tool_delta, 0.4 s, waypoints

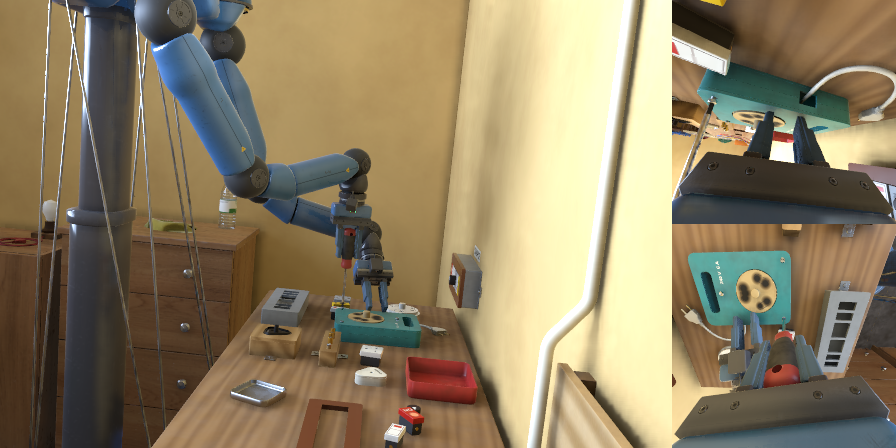R 55 301 1694, 0 100 1, -99 0 -15, 33. L 141 429 1693, 13 70 -70, 98 -1 18, 29. Base. Camera 489, 1 14 99, 100 -9 0

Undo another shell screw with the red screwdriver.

R500500502499500443467 L501500501500500500501 B500500500
